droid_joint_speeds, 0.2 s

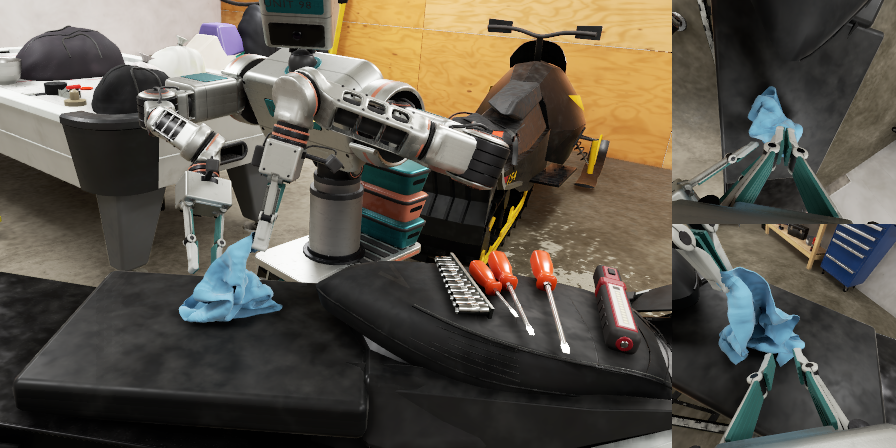R joints 114 -10 -92 72 -132 53 -2, 677 301 842, 42 63 -65, 91 -26 33, 31. L joints 121 69 -75 113 124 -115 32, 626 409 913, 33 0 -94, 72 64 26, 1. Torso joints 123. Camera 1188 1149 1340, -66 -65 -39, -72 70 4

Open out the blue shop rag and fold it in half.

[-0.14, 0.06, -0.14, 0.14, -0.56, -0.51, -0.06, 0.78, 0.00, 0.00, 0.00, 0.00, 0.00, 0.00, 0.00, 1.00, 0.000]
